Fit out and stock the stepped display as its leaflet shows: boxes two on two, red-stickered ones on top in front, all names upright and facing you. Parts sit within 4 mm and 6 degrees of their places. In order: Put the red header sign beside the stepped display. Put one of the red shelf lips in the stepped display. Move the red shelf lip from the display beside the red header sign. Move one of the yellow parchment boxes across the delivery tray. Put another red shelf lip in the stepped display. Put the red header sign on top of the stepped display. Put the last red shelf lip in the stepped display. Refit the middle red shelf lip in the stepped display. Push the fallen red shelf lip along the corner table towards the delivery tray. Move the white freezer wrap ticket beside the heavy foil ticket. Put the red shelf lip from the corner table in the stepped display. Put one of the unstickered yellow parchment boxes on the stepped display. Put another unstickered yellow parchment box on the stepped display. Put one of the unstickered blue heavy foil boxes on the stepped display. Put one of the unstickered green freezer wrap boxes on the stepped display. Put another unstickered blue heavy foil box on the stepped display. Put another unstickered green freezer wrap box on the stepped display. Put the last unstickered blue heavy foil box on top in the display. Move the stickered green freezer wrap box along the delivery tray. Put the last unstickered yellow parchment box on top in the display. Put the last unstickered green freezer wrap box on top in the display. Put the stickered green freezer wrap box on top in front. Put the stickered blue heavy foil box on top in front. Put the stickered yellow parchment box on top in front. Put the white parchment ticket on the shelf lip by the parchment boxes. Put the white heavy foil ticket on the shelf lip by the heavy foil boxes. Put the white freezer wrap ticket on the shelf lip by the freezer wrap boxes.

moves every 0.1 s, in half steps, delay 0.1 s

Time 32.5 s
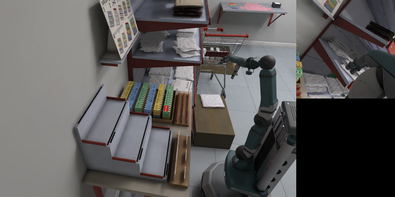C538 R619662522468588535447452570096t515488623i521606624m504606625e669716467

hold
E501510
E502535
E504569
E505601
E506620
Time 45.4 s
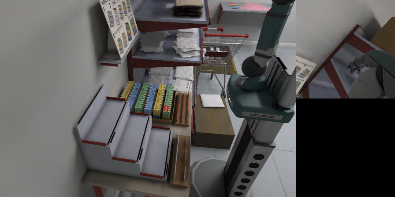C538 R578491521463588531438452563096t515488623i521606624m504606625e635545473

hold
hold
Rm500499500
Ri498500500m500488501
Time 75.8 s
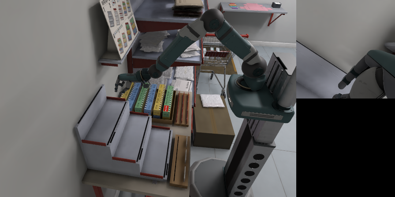C538 R460670479448585493415450517008t515527624i517554626m506545563e569573479

R574556572519504491500
R576556572519506491500
R578556571516506489500
R578556571516506487500
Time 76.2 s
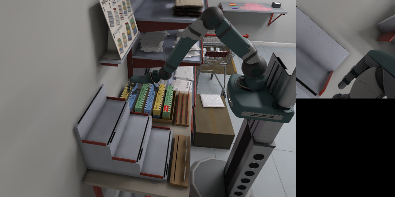C538 R476682494453588506413453513008t515526624i517554626m506545563e570573485

R580554569518506487500
R581554567518504487500
R585554564516506487500
R586552562514506487500
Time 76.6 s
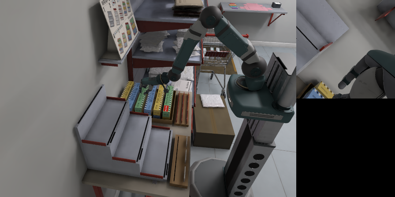C538 R492693508462591518409459511008t515526624i517554626m506545563e570575492

R590552559514506485500
R593550554515506483500
R596548550513504483500
R600546545514506485500
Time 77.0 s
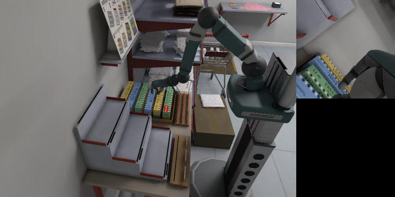C538 R512704519472592528406468511008t515526624i517554626m506545563e570578500

R603546540514506485500
R604544536511506484500
R607542529511504482500
R610540523511504482500
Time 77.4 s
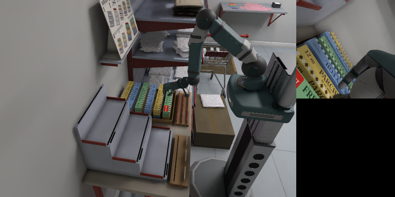C538 R533713527483591537404477512008t515526624i517554626m506545563e570583509

R613540516511504484500
R610540511509504484500
R604546503507504484500
R595552499508504486500
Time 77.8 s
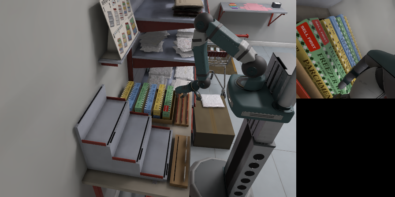C538 R556721529494590544402487513008t515526624i517554626m506545563e570592519

R571552497506502489500
R542544498503502493500
R518526499
R506510499
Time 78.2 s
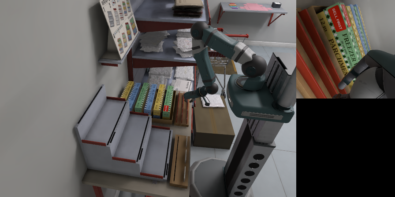C538 R569731529501588547401493515008t515526624i517554626m506545563e568605526

hold
hold
Rt500504500i498509500m500499511
hold
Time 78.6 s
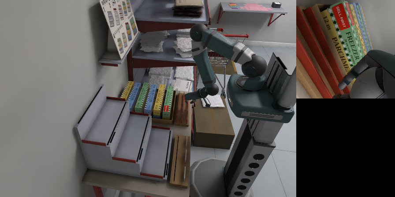C538 R569731529501588547401493515007t515527624i516556626m506544565e568605526

hold
Ri500503500
R502508500m500500501
R504522499498502500500
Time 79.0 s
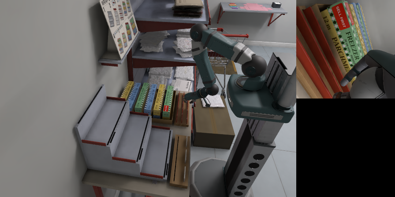C538 R569732528501588547401493515008t515530624i515563626m506544574e568605526

R504534499496504501500
R502540500
R502538500
R500532500
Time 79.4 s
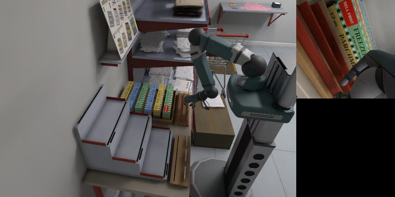C538 R570740528502589545402493517008t515530624i516563626m506544574e567614528

R500522500
hold
R500502500
hold
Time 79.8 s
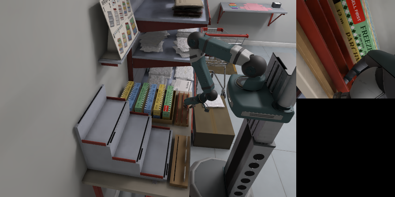C538 R570742528502589545402493517008t515530624i516563626m506544574e566617528

hold
Rt500506500i500494500
hold
Rt500505500i501493500
Rt500505500i501493500
Rt500505500i501492499
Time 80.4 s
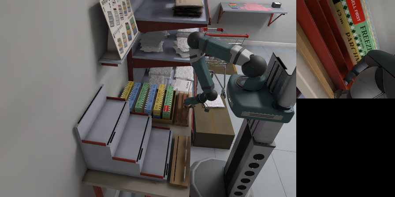C538 R570742528501589545402493517000t515536625i516558626m506544574e566617528

Rt500503500
R500498500t500504499i501494498m500500499
R500492500t500504498i501494498m500500497
R500486500
